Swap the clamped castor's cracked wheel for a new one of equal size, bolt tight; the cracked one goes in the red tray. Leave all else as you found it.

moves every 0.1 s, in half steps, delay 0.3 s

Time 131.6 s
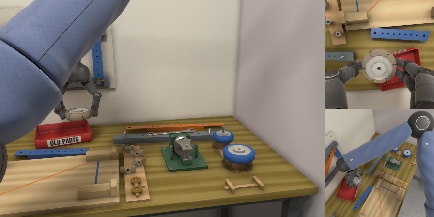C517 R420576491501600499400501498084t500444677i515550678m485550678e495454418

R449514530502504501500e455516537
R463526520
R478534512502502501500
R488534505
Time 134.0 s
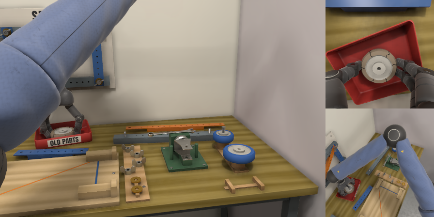C517 R401600503499600500400499504084t500444677i515550678m485549678e480470439

Rt500498500i500501500m500501500
R499498498t500497500i500502500m500502500
Rt500497500i500504500m500504500
R497496497t500493500i500511500m500512500
R499486498t500490500i500517500m500518500e499504502
R499472498t500494500m500517499e501498498
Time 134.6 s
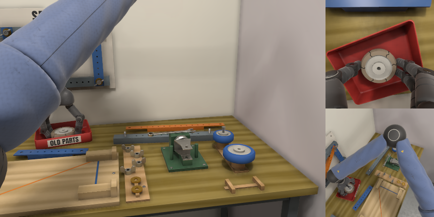C517 R401600503499600500400499504088t500441677i515552678m485551678e480470438

R499456498t500498500i500506500m500506500e500488492
R499442498t500501500i500499500m500499500e500478487
R501430496e501474482
R506426495
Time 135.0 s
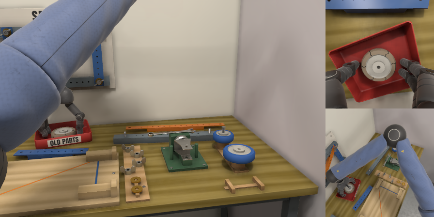C517 R401598503499600500400499504112t500432677i515566678m485567678e481469438

R517436493
R529450488500498500500
R544468480500496500500
R558480474501496498500
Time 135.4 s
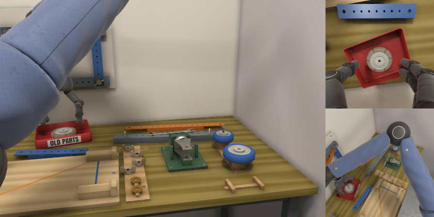C517 R401585502499600500400499504111t500433677i515566678m485566678e482463433

R575488468501496498500
R587494462498494499500
R594496460498494499500e584522459
R596498460500494500500
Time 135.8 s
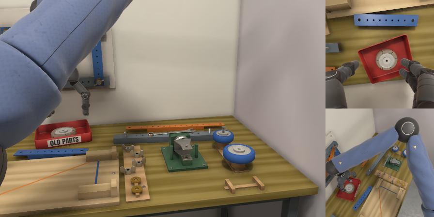C517 R411577499499600501400499502110t500433677i515566678m485566678e490460426

R598498461501494498500
R596498458499492498500
R596496458499492498500
R596496458499494498500
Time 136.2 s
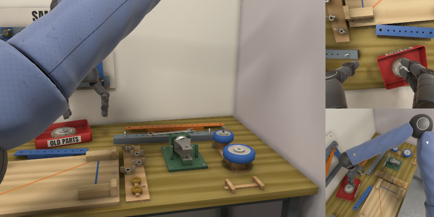C517 R431577491499600501400499497110t500433677i515566678m485566678e508463416

R598496461499494498500e575544446
R596496460499494498500
R591498463499494498500
R584496465499494498500
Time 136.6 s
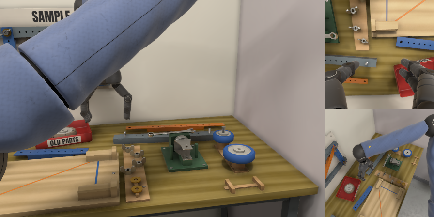C517 R452577483499600501400499492110t500433677i515566678m485566678e525469403

R579496468499496498500
R574496470499496498500e538522451
R572498470499496498500e527500446
R572494470501496498500e522492442
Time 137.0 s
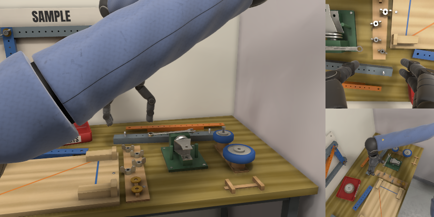C517 R472577475499600500401499487110t500433677i515566678m485566678e540480390

R575494468501496498500e518486441
R575496468499496498500e508468440
R576496469499496498500e492442437
R579496468501494498500e477418432
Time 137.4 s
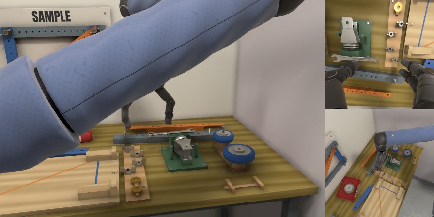C517 R488577469499600500401499484110t500433677i515566678m485566678e548482378

R582494464501494498500e464404433
R585494463501496498500e458408439
R591496463501496498500e477446445
R596496460500494500500e499482448
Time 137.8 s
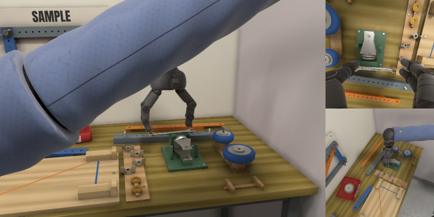C517 R505577463499600500402499480110t500433677i515566678m485566678e547471364

R598498459500492500500e509498450
R598498459501494498500e505496456
R591496461501494498500
R582494464501494498500e509506469
